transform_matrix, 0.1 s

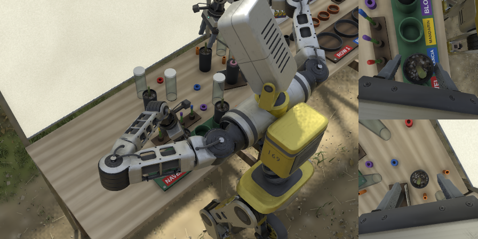R 550 -211 177, 10 28 -96, 94 -34 0, 82. L 263 164 103, -15 -40 -90, -94 35 0, 75. Base. Camera -386 707 1261, 49 -39 -78, -65 -76 -3
right matrix: 0.328 0.939 0.103 0.550 0.897 -0.344 0.276 -0.211 0.295 0.002 -0.955 0.177; gripper: 0.082
left matrix: -0.314 -0.938 -0.146 0.263 -0.847 0.347 -0.404 0.164 0.429 -0.003 -0.903 0.103; gripper: 0.075
base: 0.000 0.000 0.000

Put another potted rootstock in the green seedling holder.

left matrix: -0.314 -0.938 -0.146 0.263 -0.847 0.346 -0.403 0.164 0.429 -0.003 -0.903 0.102; gripper: 0.074
